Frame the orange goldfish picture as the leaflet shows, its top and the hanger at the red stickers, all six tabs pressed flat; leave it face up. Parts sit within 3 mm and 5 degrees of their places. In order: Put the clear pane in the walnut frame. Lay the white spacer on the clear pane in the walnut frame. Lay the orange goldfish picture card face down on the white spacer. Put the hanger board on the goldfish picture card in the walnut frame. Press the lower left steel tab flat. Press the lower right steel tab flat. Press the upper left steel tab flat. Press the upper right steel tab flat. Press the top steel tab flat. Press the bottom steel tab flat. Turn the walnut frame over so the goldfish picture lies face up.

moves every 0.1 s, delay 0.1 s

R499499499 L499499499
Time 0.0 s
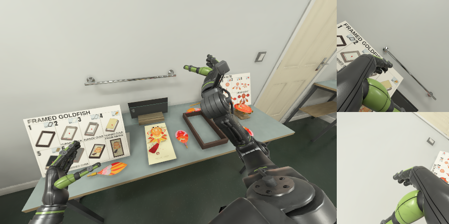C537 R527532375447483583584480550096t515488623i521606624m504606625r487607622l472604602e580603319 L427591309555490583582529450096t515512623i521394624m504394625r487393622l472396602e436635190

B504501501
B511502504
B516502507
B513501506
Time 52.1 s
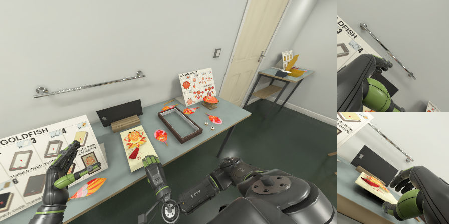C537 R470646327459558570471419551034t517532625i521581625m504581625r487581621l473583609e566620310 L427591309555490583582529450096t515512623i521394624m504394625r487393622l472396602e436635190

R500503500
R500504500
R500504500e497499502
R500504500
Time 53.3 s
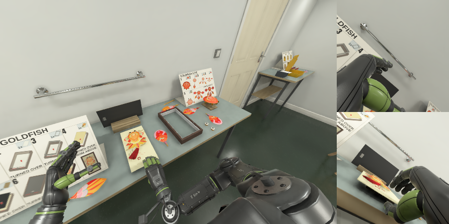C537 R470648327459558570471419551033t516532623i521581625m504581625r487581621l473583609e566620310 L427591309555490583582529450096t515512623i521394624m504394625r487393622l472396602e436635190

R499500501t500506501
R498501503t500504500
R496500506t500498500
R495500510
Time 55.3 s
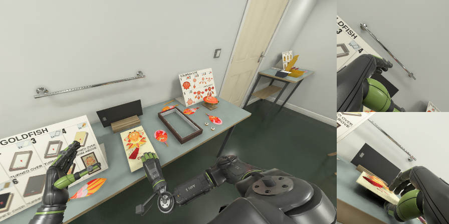C537 R466649334459558570471419551024t516534623i521573625m504573625r487573622l473576609e563619312 L427591309555490583582529450096t515512623i521394624m504394625r487393622l472396602e436635190

Rt499494501i500495500m500495500r500495500l500495500
Ri500495500m500495500r500495500l500495500
Ri500495500m500495500r500495500l500495500
Ri500495500m500495500r500495500l500495500
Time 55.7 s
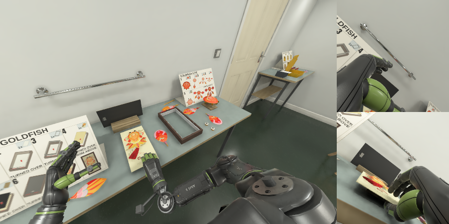C537 R466649334459558570471419551017t516534624i521566625m504566625r487566622l473569609e563619312 L427591309555490583582529450096t515512623i521394624m504394625r487393622l472396602e436635190

Ri500495500m500495500r500495500l500495500
Ri500495500m500495500r500495500l500495500
Ri500495500m500495500r500495500l500495500
Ri500495500m500495500r500495500l500495500
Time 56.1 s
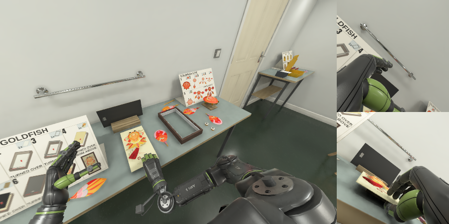C537 R466648334459558570471419551012t516534623i521560625m504560625r487560622l473563609e563619312 L427591309555490583582529450096t515512623i521394624m504394625r487393622l472396602e436635190

Ri500495500m500495500r500495500l500495500
Ri500495500m500495500r500495500l500495500
Ri500494500m500495500r500495500l500495500
Rt499500500i500498499m500499499r500495500l500494500
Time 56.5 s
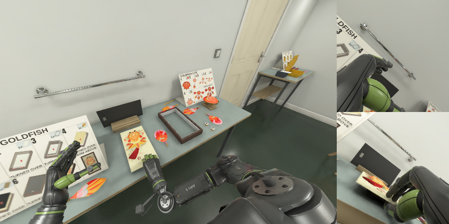C537 R466648334459558570471419551007t516533623i521555626m504555626r487555622l473558609e563619312 L427591309555490583582529450096t515512623i521394624m504394625r487393622l472396602e436635190

Rt500508498i500496498m500498498r500496500
Rt501516495i500493496m500497497
Rt501517494i499491496m500496498r501497499
Rt501517494i499491496m500494497r501496498l500498500
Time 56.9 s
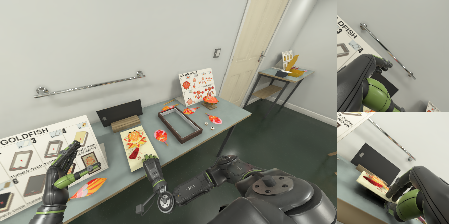C537 R466649334459558570471419550003t516536623i521553625m504555625r487551622l473552609e563619312 L427591309555490583582529450096t515512623i521394624m504394625r487393622l472396602e436635190

Rt501515495r501495498
hold
Rr500496498
hold
R500499501
R500495501
R500489501
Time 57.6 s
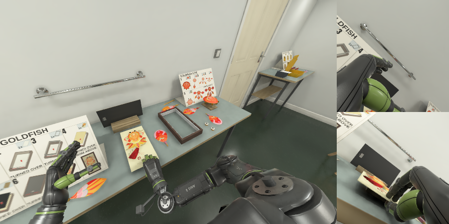C537 R466648334459558571471418550003t516536623i520553625m504554625r487551622l473550609e563619312 L427591309555490583582529450096t515512623i521394624m504394625r487393622l472396602e436635190

R500482501e501494507
R499477501498501500500e501493508
R499474501i500490496m501494498r501496498e501493507
R498471502498500499500e501492508
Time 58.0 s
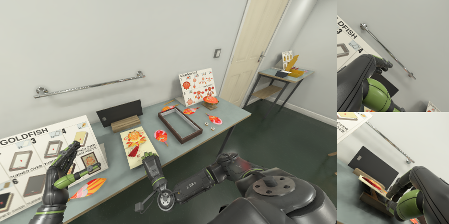C537 R466643335459558571471418550000t516538622i520553625m504553625r487550621l473550609e564617314 L427591309555490583582529450096t515512623i521394624m504394625r487393622l472396602e436635190

R497468505e499491510
R496465508499501499500e497491511
R494462510498501499500t501514495i499490497m500497499l500499500e495489512
R492460513e493487514
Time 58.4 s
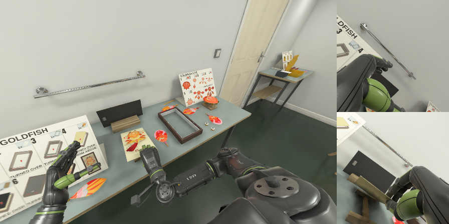C537 R465629337461560570470420552000t516539622i521552624m505551624r487548621l473550609e563614318 L427591309555490583582529450096t515512623i521394624m504394625r487393622l472396602e436635190

R491460515498500499500e492485516
R491461517497500499500t501514495i498489495m500496498e490484517
R490459518496500498500e487482518
R490457518496500498500e485480518
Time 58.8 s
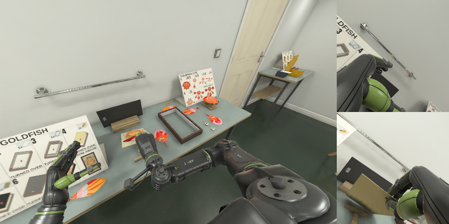C537 R462614342461562568469422554000t516539622i522551625m504551625r487548621l473549609e560607325 L427591309555490583582529450096t515512623i521394624m504394625r487393622l472396602e436635190

R491453515496500498500e484477518
R493451512496500498500e484475517
R495449510496499498500e484473516
R498452508498498497500e490473515
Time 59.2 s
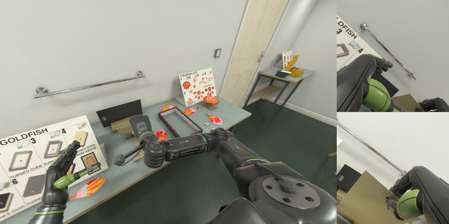C537 R457593350464568563466427559000t516540622i520551625m504550624r488548620l473549609e553598332 L427591309555490583582529450096t515512623i521394624m504394625r487393622l472396602e436635190

R503459508500495494500
R508469509502492492500
R512479509505490491500
R515485509506488490500i500487495
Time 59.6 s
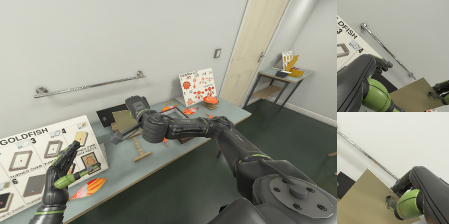C537 R458576353465572560456431557000t516541622i520552625m504550624r488548620l473549609e553586337 L427591309555490583582529450096t515512623i521394624m504394625r487393622l472396602e436635190

R515489509506487489500
R515489509506486489500
R515491508506486489500
R515491508507486489500
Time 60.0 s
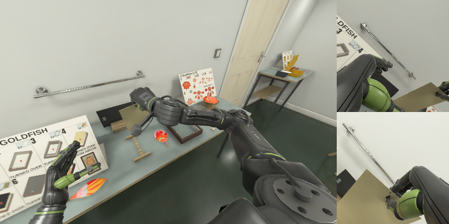C537 R464571358465572561436435540000t516540622i521551626m504550624r488548620l473549609e567578337 L427591309555490583582529450096t515512623i521394624m504394625r487393622l472396602e436635190

R515492508507486489500
R515493508506487489500
R515494508506487489500
R514494508506486489500
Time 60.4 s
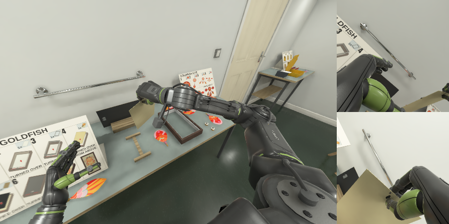C537 R470568361465571561420444520000t516540622i521551626m504550624r488548620l473549609e579570333 L427591309555490583582529450096t515512623i521394624m504394625r487393622l472396602e436635190

R514494509506486489500e518482491
R515494509507487489500e517483491
R515496508507487489500
R514497508506486488500t500513495m500497499r500499500
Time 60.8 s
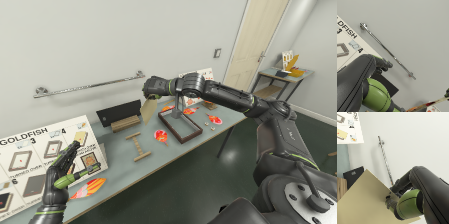C537 R477566366465571561410457498000t516540622i521551626m504550624r488548620l473549609e588563329 L427591309555490583582529450096t515512623i521394624m504394625r487393622l472396602e436635190

R514497508506486488500
R514497508507486489500
R514498507507486489500
R514499507507487488500
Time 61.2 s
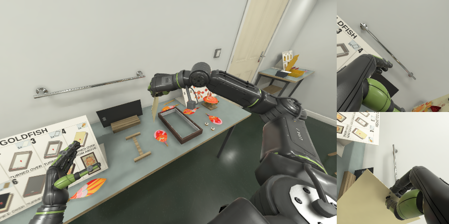C537 R482565369464571561407472479000t516540622i521551625m504550625r487548621l473549609e590560328 L427591309555491583582529450096t515512623i521394624m504394625r487393622l472396602e436635190

R514499508507487488500r501497499
R513499508507486489500
R514500508508486489500
R514501507508487489500
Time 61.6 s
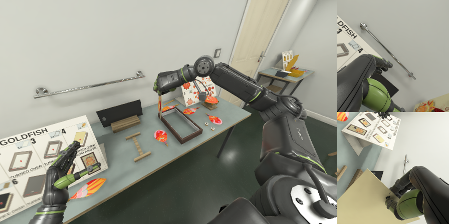C537 R489565374464571561411492456000t516540622i521551625m504550625r488548621l473549609e590559328 L427591309555491583582529450096t515512623i521394624m504394625r487393622l472396602e435635190

R514501507507487489500
R514502508507487489500
R514503508508487489500
R514503508508487489500
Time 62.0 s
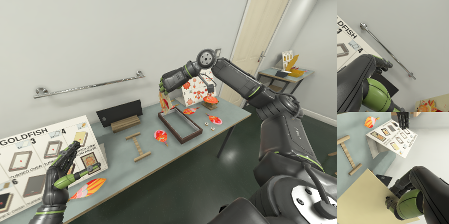C537 R495566377463569561421512439000t516540622i521551625m504550625r488548621l473549609e588558329 L427591309555491583582529450096t515512623i521394624m504394625r487393622l472396602e435635190

R514503508508487488500
R514504507508488489500
R514506507509488489500
R514506508509488489500e498495501
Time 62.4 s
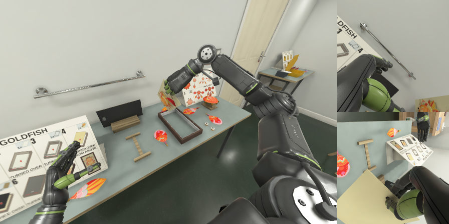C537 R502568381462568563438531428000t516540622i521551625m504550625r488548621l473549609e586557330 L427591309555491583582529450096t515512623i521394624m504394625r487393622l472396602e436635190

R513506508509488489500
R514506507509488489500
R514507507509488489500
R514508507510488489500
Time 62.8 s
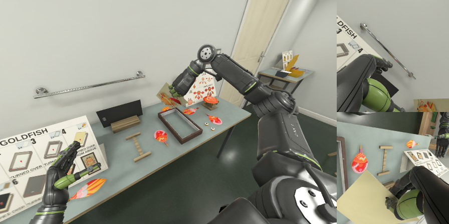C537 R508571385461565565458550424000t516540623i521551625m504550625r488548621l473549609e585557331 L427591309555491583582529450096t515512623i521394624m504394625r487393622l472396602e435635190

R514509507510488489500
R514509507510489489500
R514509507510489489500
R513510507511489490500
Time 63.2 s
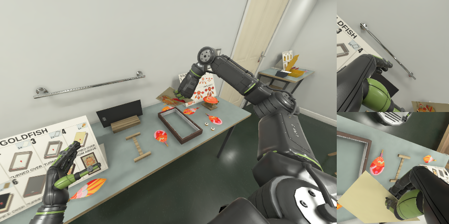C537 R514576389459562567481566427000t516540623i521551625m504550625r488547621l473549609e586557330 L427591309555491583582529450096t515512623i521394624m504394625r487393622l472396602e435635190

R514511507511490490500
R514512507511490490500
R514512507512490490500
R513512506512490490500
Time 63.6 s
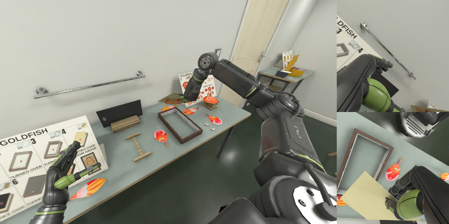C537 R520581393457557570503578438000t516540623i521551625m504550625r488547621l473549609e589558329 L427591309555491583582529450096t515512623i521394624m504394625r487393622l472396602e435635190

R513513506512491490500t499514495i499487494m500498499
R511512505511493491500
R507509503508495494500
R504505502504497496500
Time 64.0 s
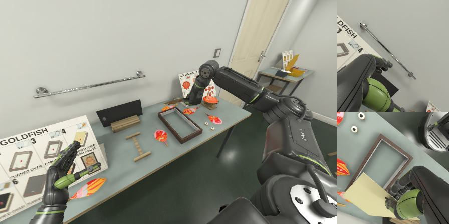C537 R525586396455552573520585452000t516539623i522550625m504550625r488547621l473549609e593560326 L427591309555491583582529450096t515512623i521394624m504394625r487393622l472396602e435635190

R502501501502498498500
R500499499
hold
hold
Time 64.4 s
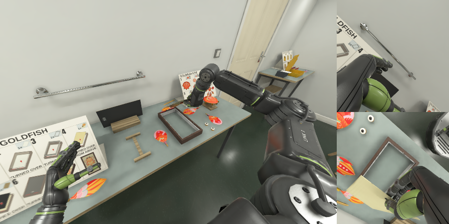C537 R527588397454549574526587458000t516538623i522550625m504550625r488548621l473549609e594560325 L427591309555491583582529450096t515512623i521394624m504394625r487393622l472396602e435635190

hold
hold
Rt500516494
R499498498
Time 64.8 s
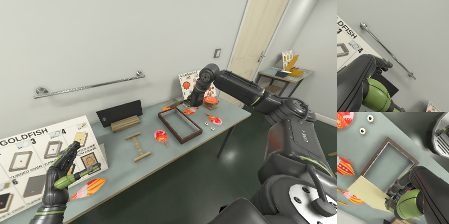C537 R527588397454550574526587458000t516538623i522550625m504550625r488548621l473549609e594560325 L427591309555491583582529450096t515512623i521394624m504394625r487393622l472396602e435635190

hold
hold
hold
R499501500501498499500
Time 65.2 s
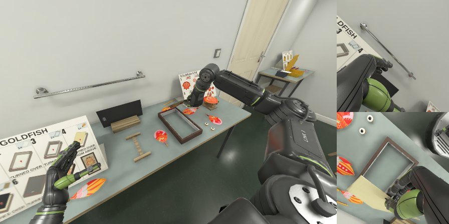C537 R527588397454550574526587458000t516538623i522550625m504550625r488548621l473549609e594560325 L427591309555491583582529450096t515512623i521394624m504394625r487393622l472396602e435635190

R498504501501496498500
R497507502501494496500
R495509502501492495500
R496507502501493496500
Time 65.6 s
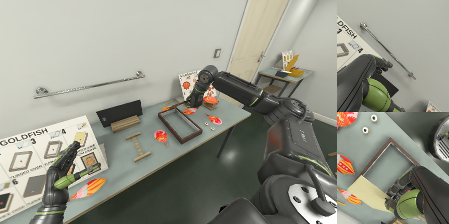C537 R526590397452550572531586460000t516538623i522550625m504550625r488548621l473549609e593561325 L427591309555491583582529450096t515512623i521394624m504394625r487393622l472396602e435635190

R498503501501496498500
R499500499501498499500
hold
hold
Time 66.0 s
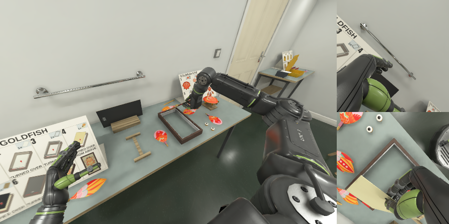C537 R525592398449551569537585464000t516538623i522550625m504550625r488548621l473549609e593561326 L427591309555491583582529450096t515512623i521394624m504394625r487393622l472396602e435635190

hold
Rt501517493
hold
hold
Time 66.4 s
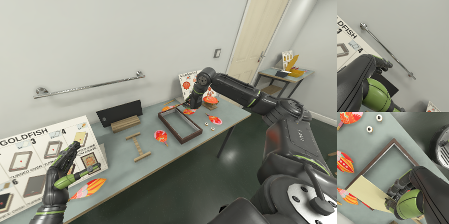C537 R525592398449551569537585464000t516538623i523550625m504550625r488548621l473549609e593561326 L427591309555491583582529450096t515512623i521394624m504394625r487393622l472396602e435635190

R499501500
R498503500
R497506500
R497508499
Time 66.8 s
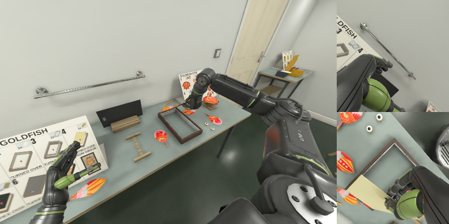C537 R525594398449551569537586464000t517539623i523550625m504550625r488548621l473549609e592561326 L427591309555491583582529450096t515512623i521394624m504394625r487393622l472396602e435635190

R498508499
R499507499
R500505499i497487494
R500503498
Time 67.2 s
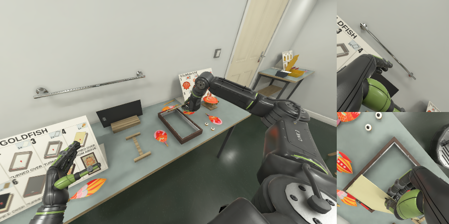C537 R524597398449551569537585464000t517539623i523550625m504550625r488548621l473549609e592563326 L427591309555491583582529450096t515512623i521394624m504394625r487393622l472396602e435635190

R499501498
R498500498
R497499498i499488495
R497498498
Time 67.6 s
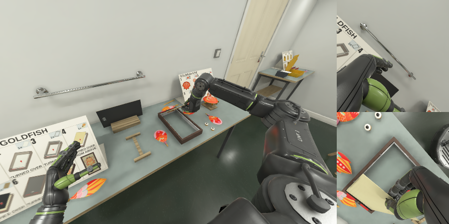C537 R524598398449551569537585464000t516539623i520550625m504550625r488547621l473549609e593563326 L427591309555491583582529450096t515512623i521394624m504394625r487393622l472396602e435635190

hold
R498498499
Re501495500
hold
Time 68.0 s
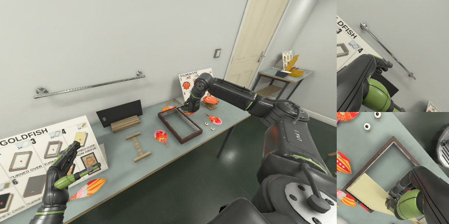C537 R523598398449551569537585464000t515539623i518551625m504550625r488547621l473549609e592563326 L427591309555491583582529450096t515512623i521394624m504394625r487393622l472396602e435635190

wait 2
Rt501512495i501491496r500499500
Rt500504499i501497499m500499500r500499500
Rt500499500i500501500m500501500r500501500l500501500
Rt500497500i499503500m500503500r500504500l500504500
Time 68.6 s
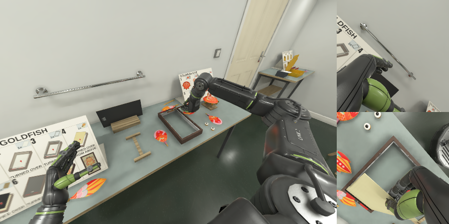C537 R523598398449551569537585464000t515539623i519551625m504550625r488547621l473549609e592561326 L427591309555491583582529450096t515512623i521394624m504394625r487393622l472396602e435635190

Rt500495500i499506500m500506500r500506500l499505500
Rt500482500i499522500m500519500r500520502l499522500
Rt500480501i501522500m500524501r500522501l499522501
Rt500486501i502517500m500519501r500518500l500518500
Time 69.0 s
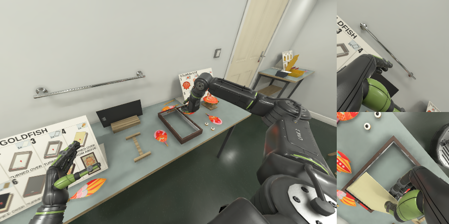C537 R523598398449551569537586464005t515535623i518555625m504554625r488552621l472553609e592561326 L427591309555491583582529450096t515512623i521394624m504394625r487393622l472396602e435635190

Rm500509500l501510499
Ri502502500r500506499l501506499
hold
Ri501500500
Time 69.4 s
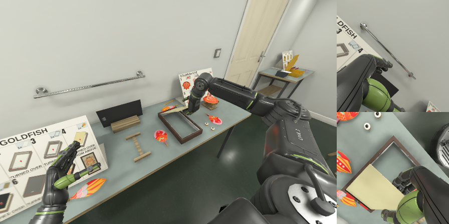C537 R523598398449551569537586464043t515518624i520576625m504576625r488573622l472577609e592561326 L427591309555491583582529450096t515512623i521394624m504394625r487393622l472396602e435635190

hold
R500499500
R500500500
R502504499499501499500
R504509498498501498500
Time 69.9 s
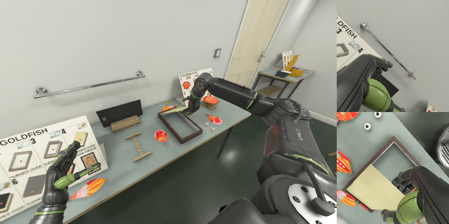C537 R523598398449551569537586464043t515518624i521576625m504576625r488576621l473579609e592561326 L427591309555491583582529450096t515512623i521394624m504394625r487393622l472396602e435635190

R505515495497501497500
R506520492497500498500
R506524489497500498500
R506525489497500498500
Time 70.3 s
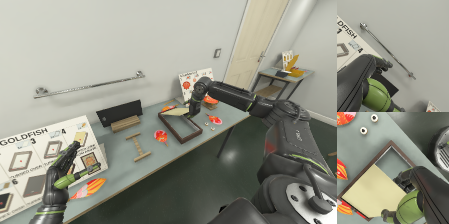C537 R526605396451556567539583460043t515518624i521576625m504576625r488576621l473579609e593563325 L427591309555491583582529450096t515512623i521394624m504394625r487393622l472396602e435635190

R505526490497500498500
R504526491496500497500
R503524493493500496500
R501522494490500494500
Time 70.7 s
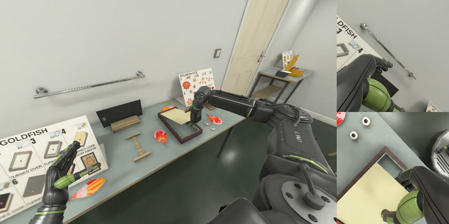C537 R528615393453560565542580457043t515518624i521576625m504576625r488576621l473579609e594565324 L427591309555491583582529450096t515512623i521394624m504394625r487393622l472396602e435635190

R500520496488500492500
R500518497486500491500
R501516496486500491500
R501515496487500491500
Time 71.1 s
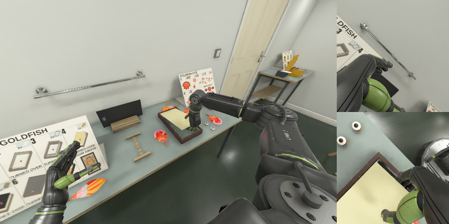C537 R529627390461575553550566443043t515518624i521576625m504576625r488576621l473579609e588568329 L427591309555491583582529450096t515512623i521394624m504394625r487393622l472396602e435635190

R501512496489500493500
R501507496493500496500
R500502497497500498500
hold
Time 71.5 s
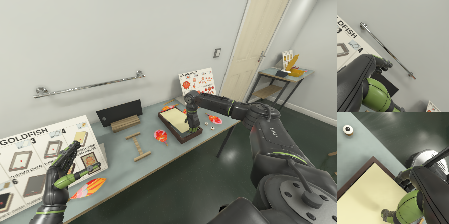C537 R530633388468586540556551434043t515518624i521576625m504576625r488576621l473579609e581570332 L427591309555491583582529450096t515512623i521394624m504394625r487393622l472396602e436635190

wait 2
R500499499
hold
R501499498
R502498497
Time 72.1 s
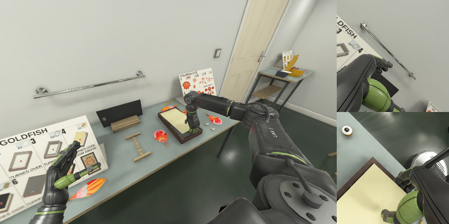C537 R530633388469587539556550434043t515518624i521576625m504576625r488576621l473579609e580570333 L427591309555491583582529450096t515512623i521394624m504394625r487393622l472396602e435635190

R503498494
R504499491
R506499489500500499500
R507496488
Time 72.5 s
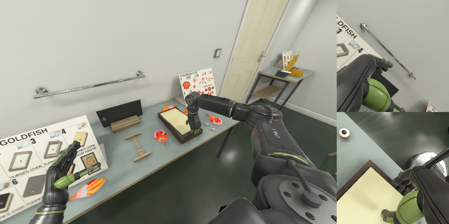C537 R532633386469587539556550434043t515518624i521576625m504576625r488576621l473579609e582570332 L427591309555491583582529450096t515512623i521394624m504394625r487393622l472396602e435635190

R508488485
R510479482500501500500
R512467478
R513459476
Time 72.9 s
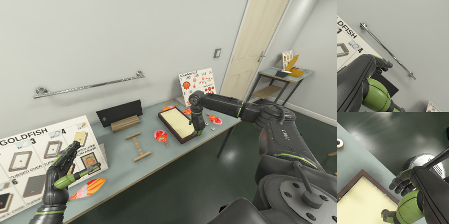C537 R536627379470587539556549434043t515518624i521576625m504576625r488576621l473579609e588568328 L427591309555491583582529450096t515512623i521394624m504394625r487393622l472396602e435635190

R513455475
R512458477
R510467482
R507478488
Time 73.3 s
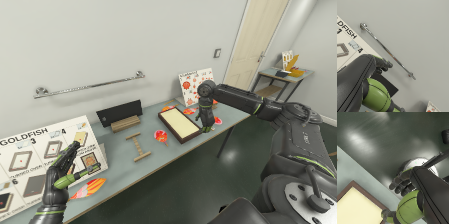C537 R542610370470587540556550434043t515518624i521576625m504576625r488576621l473579609e597562322 L427591309555490583582529450096t515512623i521394624m504394625r487393622l472396602e435635190

R503488494
hold
hold
hold
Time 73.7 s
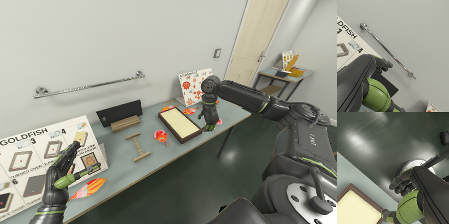C537 R544606367470587539556549433043t515518624i521576625m504576625r488576621l473579609e599561320 L427591309555490583582529450096t515512623i521394624m504394625r487393622l472396602e435635190

hold
R499499499
B503498500
B510492499
B521484498
